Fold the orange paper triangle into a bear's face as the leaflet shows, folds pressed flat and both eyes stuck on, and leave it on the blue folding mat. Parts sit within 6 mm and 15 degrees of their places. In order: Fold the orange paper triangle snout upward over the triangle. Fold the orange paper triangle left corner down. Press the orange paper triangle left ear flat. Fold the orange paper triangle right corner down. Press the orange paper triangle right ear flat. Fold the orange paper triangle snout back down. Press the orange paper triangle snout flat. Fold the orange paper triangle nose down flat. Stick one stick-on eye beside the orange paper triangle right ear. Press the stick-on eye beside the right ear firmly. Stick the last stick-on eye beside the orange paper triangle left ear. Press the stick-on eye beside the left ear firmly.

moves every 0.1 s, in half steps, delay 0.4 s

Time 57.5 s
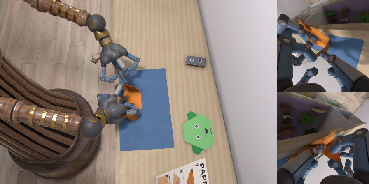C562 R472766387533562571526421556013t500501678i534500632m500534632r466500632e350697357 L476757405541562433468579553015t500500679i534500632m500466632r466500632e355694497

Rt500493503 L488512497
L491512499t500501500
L493512500
L497508501
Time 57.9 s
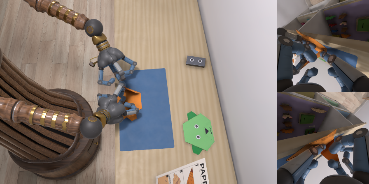C562 R472766387533562571526421556014t500501678i534500632m500534632r466500632e350697357 L471763405540562432468579553014t500500679i534500632m500466632r466500632e353693499

R498500499 Lt500502501
R498486499 Lt500503502
R500472500
R508472510t500499501 L497500501t500504502
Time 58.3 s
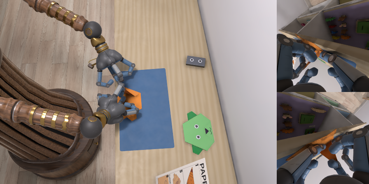C562 R472766387533562571526421556014t500501678i534500632m500534632r466500632e350697357 L470766405540562432468579553013t500498678i534500632m500466632r466500632e353693499

R518478516t500504498 Lt500505502
R525488517t500505498 Lt500505503
R525496517t500504498 Lt500505503
R523500516
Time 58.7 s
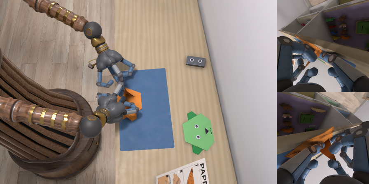C562 R473762387533562571526421556020t500495681i534500632m500534632r466500632e349697357 L470766405540562432468579553013t500498678i534500632m500466632r466500632e353693499

R519502514 Lt500506503
R512506514
R510508511
R506510509 Lt500507504
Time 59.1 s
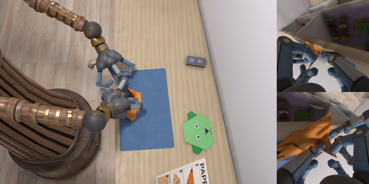C562 R478760391533562571526421556015t500499679i534500632m500534632r466500632e354697354 L470766405540562432468579553013t500498678i534500632m500466632r466500632e353693499

R503510507
R501500503
R497492501 L498500499
L498488499t500508504
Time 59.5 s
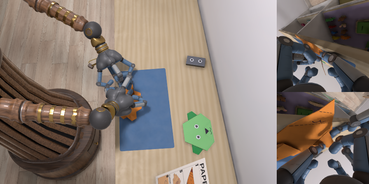C562 R482762394533562572526421556015t500500679i534500632m500534632r466500632e357697352 L470766405540562432468579553013t500499678i534500632m500466632r466500632e353693499

L498474499
L499470502t500506503
L500476507t500497498
L506492525t500494497
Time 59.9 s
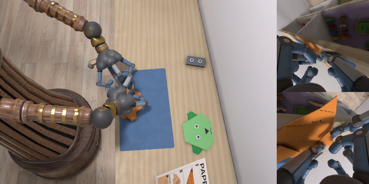C562 R482762395533562571526421556015t500500679i534500632m500534632r466500632e357697352 L470765405540562432468579553015t500500679i534500632m500466632r466500632e353693499

L513506541e505494515
L525516543t500497498
L536520536
L542518519
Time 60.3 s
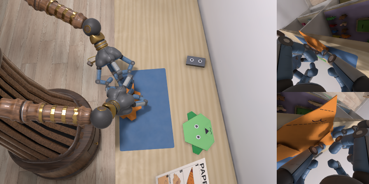C562 R482762395533562571526421556015t500500679i534500632m500534632r466500632e357697352 L470760406540562433468579553019t500504681i534500632m500466632r466500632e352693501

L539510505
L523504500
hold
L498498499
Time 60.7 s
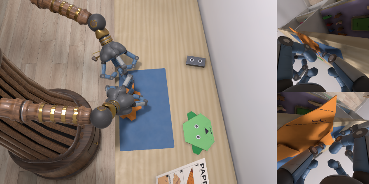C562 R482762395533562571526421556015t500500679i534500632m500534632r466500632e357697352 L477764415540562432468579553015t500500678i534500632m500466632r466500632e356693498

hold
R499502502
R496514502 L502498501
R495526504 L504500500
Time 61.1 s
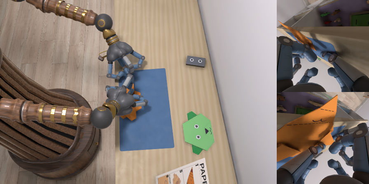C562 R482762395533562571526421556015t500500679i534500632m500534632r466500632e357697352 L482765415540562432468579553015t500500678i534500632m500466632r466500632e358694494

R496520502
L499498497
L498492496
Rt500496502 L497488493
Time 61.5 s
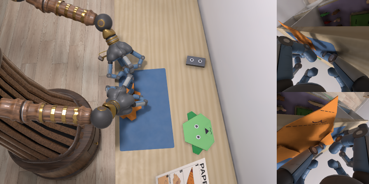C562 R482764396533562571526421556014t500500679i534500632m500534632r466500632e357697352 L482765415540562432468579553015t500500678i534500632m500466632r466500632e358694493

Rt500495503 L494488491
Rt500494503 L492488486
L492492483
Rt500493504 L492496483
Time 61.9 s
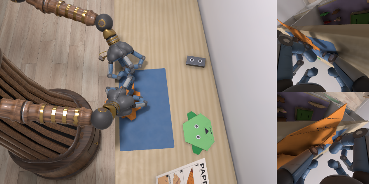C562 R481766396533561572526421556012t500503677i534500632m500534632r466500632e357697352 L482764415540562432468579553015t500500678i534500632m500466632r466500632e358694493

L490500485
Rt500492504 L490504485
Rt500492504 L494514487
L495520490
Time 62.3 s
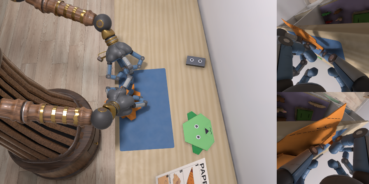C562 R481766396533561572526421556012t500503677i534500632m500534632r466500632e357697352 L481763412540562432468579553015t500500678i534500632m500466632r466500632e357694493

Rt500491505 L497514493
R498500499 L497502498e504500505
R498490499t500490505 L498488499
R498478499 L498476499t500504503
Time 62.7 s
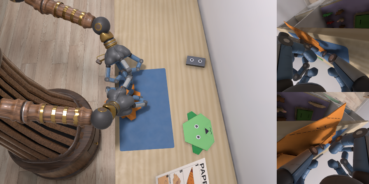C562 R481766396533561572526421556012t500502677i534500632m500534632r466500632e357697352 L480765409540562432468579553014t500500678i534500632m500466632r466500632e357695492

R497470498 L499466502
R496466495t500501500 L499460502500498500500
R497454477t500506497 L496450507505490503500t500499499
R499446455499502502500t500507497 L493440512508484507500
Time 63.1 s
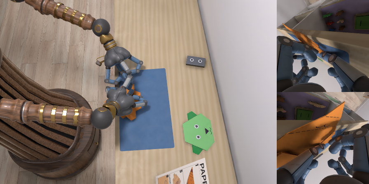C562 R481764396533562572526421556018t500497680i534500632m500534632r466500632e356697352 L480764408540562432468579553014t500499678i534500632m500466632r466500632e357694494

R500456427496504502500t500505497 L489436510510478511500
R499472406493504503500 L488436504512472512500
R499480394492504505500 L487438502513470510500
R499482394492504505500 L487442502513472510500
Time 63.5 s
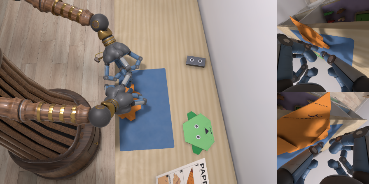C562 R481755392534562571526421556018t500497681i534500632m500534632r466500632e355697353 L480755410543564436464577553015t500500679i534500632m500466632r466500632e354694497

R499480394492504505500 L489450503509476508500
R498480396491504506500 L490460501509480505500
R498480396490504505500 L494476499505488503500
R498482396491506504500
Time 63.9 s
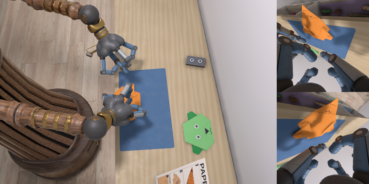C562 R481749371534566566531425559014t500500678i534500632m500534632r466500632e357697350 L477741412549573452447569550014t500500678i534500632m500466632r466500632e351694495

R500482400492506505500 L499500502
R498482407492504505500
R498484419492504505500
R497488435493504503500
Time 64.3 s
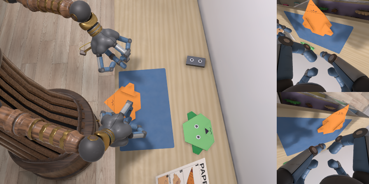C562 R481746347534572561535430562014t500500678i534500632m500534632r466500632e362697345 L476734412552576461439564546014t500500678i534500632m500466632r466500632e351695492

R499492464
hold
hold
hold
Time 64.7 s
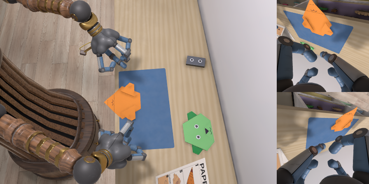C562 R481742328534576556540435564014t500500678i534500632m500534632r466500632e367697339 L476734412551577461439564546014t500500678i534500632m500466632r466500632e351695492

hold
hold
R498498503
hold
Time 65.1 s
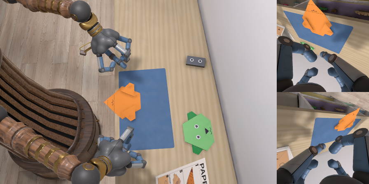C562 R481742325534576555540435565014t500500678i534500632m500534632r466500632e367696339 L476734412551577461439564546014t500500678i534500632m500466632r466500632e351695492

L498500503
hold
hold
Lt500501501i500500501m500500501r500500501
Lt500517507i508500516m500496514r492500516
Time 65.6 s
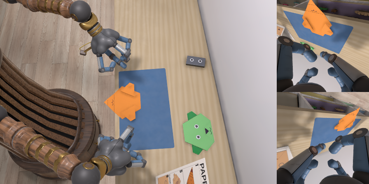C562 R481742325534576555540435565014t500500678i534500632m500534632r466500632e367697339 L476734412551577461439564546014t500500678i534500632m500466632r466500632e351695492

Lt500547512i540500541m500476537r460500540
Lt500584507i583500538m500445545r417500538
Lt500583497i596500512m500431531r404500512
Lt500563488i574500487r426500487
Lt500531490i537500482r463500482
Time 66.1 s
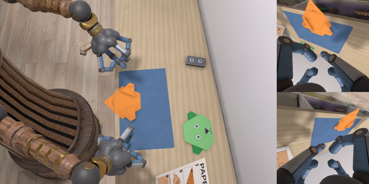C562 R481742325534576555540435565014t500500678i534500632m500534632r466500632e367697339 L476734413551577461439564546026t500509683i538500641m500464640r462500641e351695492

Lt500514495m500492499
Li505500496r495500496
Lt500502499
L497498501501502498500t500493500m500502500
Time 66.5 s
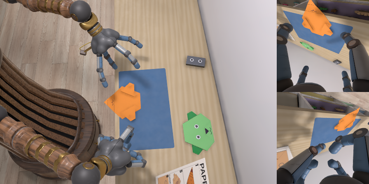C562 R481742325534576555540435565014t500500678i534500632m500534632r466500632e367697339 L476734413551577461439564546187t500601682i638500664m500395680r363500664e351695492

L492496498509508494500t500487500m500508500e506498509
L487496494516516489500t500488500m500511500
L482494491523522486500t500491499m500511499
L478492489527526483500t500495499m500510499
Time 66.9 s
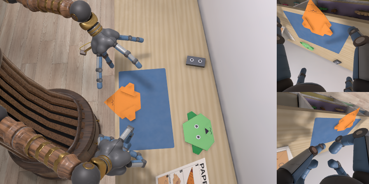C562 R481742325534576555540435565014t500500679i534500632m500534632r466500632e367697339 L476734413551577461439564546195t500610679i646500657m500390679r354500658e351695492

L474494489530532481500t500496500m500511500
L472494488536536480500t500496500m500512500
L473492486536536480500t500494500m500512500
L473492486538536481500t500492500m500512500e517494518
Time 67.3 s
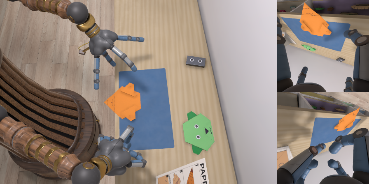C562 R481742325534576555540435565014t500500678i534500632m500534632r466500632e367697339 L473733411553577465452562563172t500595679i646500658m500403679r354500658e352694496

L472492488538536481500t500492500m500512500
L473492486536536482500t500492500m500512500
L472494488538536483500t500493500m500512500
L473492486540536484500t500492500m500512500
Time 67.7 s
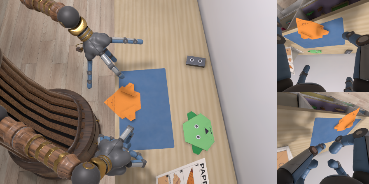C562 R481742325534576555540435565014t500500679i534500632m500534632r466500632e367696339 L468732408556577471482546587152t500589679i646500658m500417679r354500658e354693501

L473492486539536486500t500492500m500512500
L472492485539536486500t500492500m500512500e506504490
L472494488541536487500t500490500m500512500e499506483
L472494488540534489500t500488500m500512500e493508477
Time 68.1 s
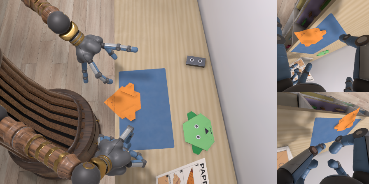C562 R481742325534576555540435565014t500500678i534500632m500534632r466500632e367696339 L462731406560577478514518597128t500579679i646500658m500431679r354500658e358692503

L472492485540534489500t500488500m500512500e499506478
L473492486541534490500t500488500m500512500e499506478
L475496487543536491500t500488500m500512500e496506476
L478500489543536491500t500488500m500512500e492508474
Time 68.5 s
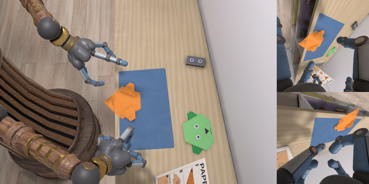C562 R481742325534576555540435565014t500500679i534500632m500534632r466500632e367696339 L457729403562577484541485590103t500568679i646500658m500445679r354500658e358692501

L485508491542534493500t500488500m500513500e491508476
L491518495542534493500t500488500m500513500
L494524494541534494500t500488500m500513500
L499530495543534495500t500488500m500506500e497506477
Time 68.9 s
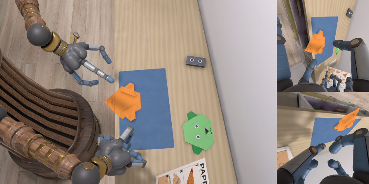C562 R481742325534576555540435565014t500500678i534500632m500534632r466500632e367696339 L451728400565576491561455565074t500552679i646500658m500459679r354500658e358694496

L499540495540532496500t500488500m500505499e494506475
L498548492534526497500t500488500
L497560489520516498500t500499499i499500501m500506498r501500501
L497568489505506499500t500497497i497500503m500510495r505500504
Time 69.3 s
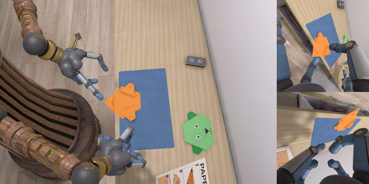C562 R481742325534576555540435565014t500500678i534500632m500534632r466500632e367696339 L450733398567574498572436529044t500537679i646500658m500474680r354500658e358695492

L498564492t500499500i500501500m500499500r500500499
L498556492t500493499i499500500m500503498r501500501
L498550492t500490497i496500503m500507496r506500505
L499542495t500489495i492500506m500514493
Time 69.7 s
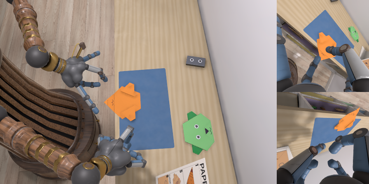C562 R481742325534576555540435565014t500500678i534500632m500534632r466500632e367696339 L450745396568573503573431502029t500527679i646500658m500478678r355500658e358696488

L498534496t500502502i503500498m500495503r497500498
L497526498t500504502i504500497m500494503r495500495
L498514499t500506504i506500495m500488506r494500494
Lr497500497
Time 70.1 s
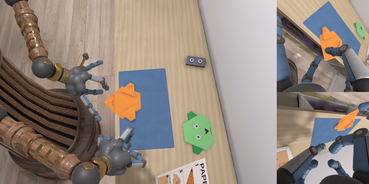C562 R481742325534576555540435565014t500500678i534500632m500534632r466500632e367696339 L450758394569573503573431502015t500519676i642500660m500485674r359500662e358696485

Lr497500497
Lr497500497
L498500499r497500497
L509508489r497500497
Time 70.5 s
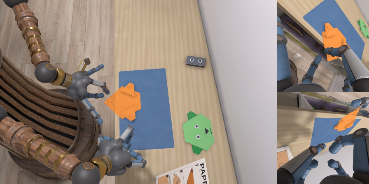C562 R481742325534576555540435565014t500500679i534500632m500534632r466500632e367696339 L450763393569573502573431502022t500522678i645500659m500480677r359500662e358696484

L519514476r497500497
L528514470
L532508470r497500497
L526500476
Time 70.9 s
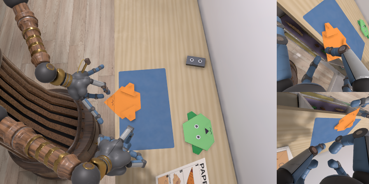C562 R481742325534576555540435565014t500500678i534500632m500534632r466500632e367696339 L450763392568573502573432502026t500523679i644500659m500477679r360500663e358696483

L516494486
L508486495500500500500
L504476500r494500495
L503466502
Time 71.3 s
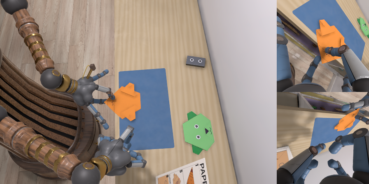C562 R481742325534576555540435565014t500500679i534500632m500534632r466500632e367696339 L457766386568573503573432502026t500523679i644500659m500477679r363500665e358697473

L503458502
L507454500r495500496
L509458501500500500500r495500496
L506464501r495500496
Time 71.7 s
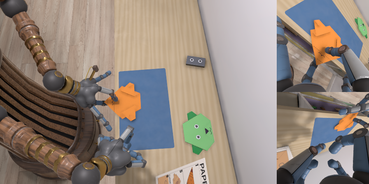C562 R481742325534576555540435565014t500500678i534500632m500534632r466500632e367696339 L459762384568573503573432502026t500523679i644500659m500477679r362500665e358697472

L501472503t500497500m500502500r496500496
L496484502t500495500m500504500r497500497
L496494502t500495500m500505500
L499498502t500495500m500505500
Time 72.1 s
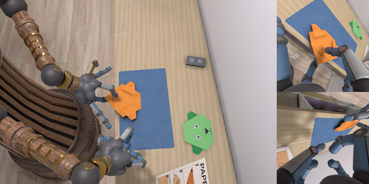C562 R481742325534576555540435565014t500500679i534500632m500534632r466500632e367696339 L461753384568573502573432502026t500523679i644500659m500477679r358500661e358697471

Lt500495500m500505500
Lt500495500m500505500
Lt500495500m500505500
Lt500495500m500505500
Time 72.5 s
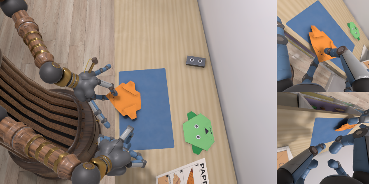C562 R481742325534576555540435565014t500500679i534500632m500534632r466500632e367696339 L461750384568573502573432502017t500518679i644500659m500481679r354500658e358697471

Lt500495500m500506500
Lt500495500m500506500
L501496503t500498499m500504499
L512478503496496500500t500495497i501500499m500507496r501500501
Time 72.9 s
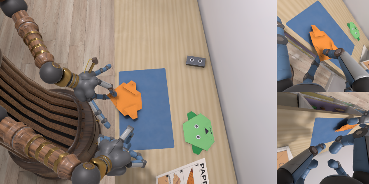C562 R481742325534576555540435565014t500500679i534500632m500534632r466500632e367696339 L461750384568573502573432502006t500512679i644500659m500486679r354500658e358697471

L525460501488488500500t500491494i497500502m500513491r507500506
L534460502472470499500t500487492i493500506m500518488
L538468502456452499500i491500507m500517489r508500506
L537468504445442497500i493500505r508500506
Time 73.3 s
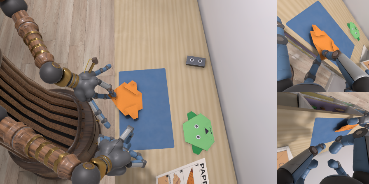C562 R481742325534576555540435565014t500500679i534500632m500534632r466500632e367696339 L462749384568573502573432503000t500508679i644500659m500490680r354500658e358697471

L534464502444440496500i494500504r508500506
L533460504444440496500i494500504r508500505
L533458504444438496500i493500504r508500505
L533462504444438499500i493500504r508500505
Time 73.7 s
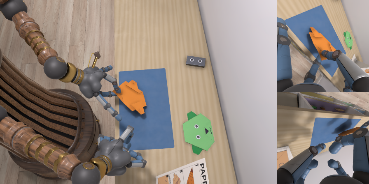C562 R481742325534576555540435565014t500500679i534500632m500534632r466500632e367696339 L470741384568574502567437540000t500507678i635500667m500492678r362500664e359697465

L534464502443440498500i495500503r508500505
L531472503444440496500i494500503r509500505
L531478503444438496500
L531484503443438498500e507494465
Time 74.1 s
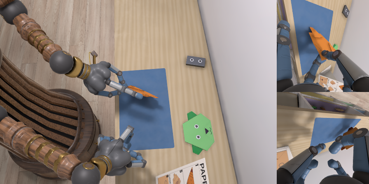C562 R481742325534576555540435565014t500500679i534500632m500534632r466500632e367696339 L478733385568573503534465587000t500507678i627500672m500492678r372500670e361697459

L533490504443440498500i496500501r503500501
L529498502444440496500
L532502505444438496500i496500502r503500501
L526508504443440498500
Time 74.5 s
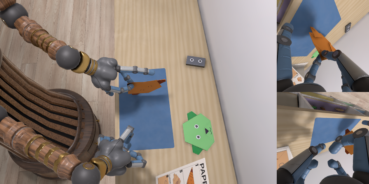C562 R481742325534576555540435565014t500500678i534500632m500534632r466500632e367696339 L486727385568573503487508599000t500507678i621500675m500492678r381500676e363696452

L520508503444440496500
L510508503445442497500
L502506501447446498500
L499504502454452498500
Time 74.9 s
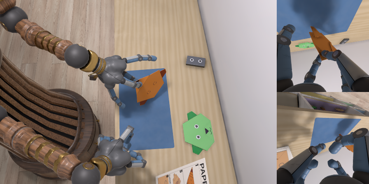C562 R481742325534576555540435565014t500500678i534500632m500534632r466500632e367696339 L493728385568573503446547570000t500507678i617500676m500492678r384500677e365695447

L499502502464460497500e495498490
L497500501479478499500
hold
hold
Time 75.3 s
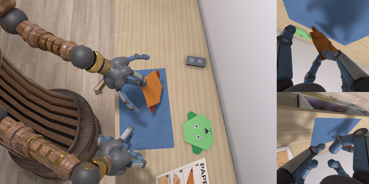C562 R481742325534576555540435565014t500500679i534500632m500534632r466500632e367696339 L495730385568573503427567517000t500507678i616500677m500492678r384500677e365695446

L498500503500500500500
hold
L496502502
L480516502
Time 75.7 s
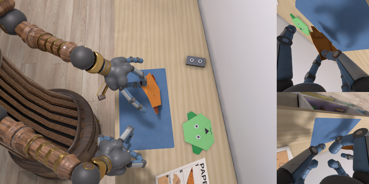C562 R481742325534576555540435565014t500500679i534500632m500534632r466500632e367696339 L495730385568573503427568498000t500507678i616500677m500492678r384500677e365694445

L462534500
L449542499498502499500
L441544501
L439546500500500500500
L443548501
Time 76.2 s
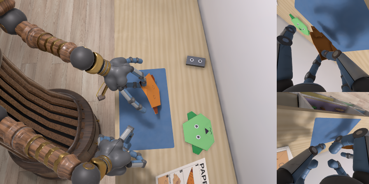C562 R481742325534576555540435565014t500500678i534500632m500534632r466500632e367696339 L493733385568574503427568497000t500507678i616500677m500492678r384500677e363695449

L451552500
L458554500
L468554499
L476552502
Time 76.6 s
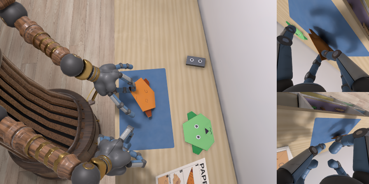C562 R481742325534576555540435565014t500500678i534500632m500534632r466500632e367696339 L480743385568573502427568497000t500507678i616500677m500492678r384500677e361697461

L486544501
L492534502t500491495m500512493
L496518502t500497499m500504498
Lt500501500m500499500
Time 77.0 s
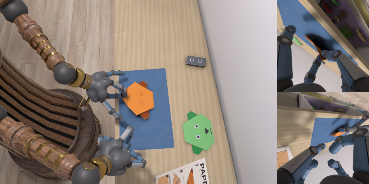C562 R481742325534576555540435565014t500500678i534500632m500534632r466500632e367696339 L472756385568573503427568497000t500507678i616500677m500492678r384500677e360697465

Lt500501500m500499500
Lt500502499m500499499
Lt500502499m500498499
Lt500506499i506500497m500494499r494500497
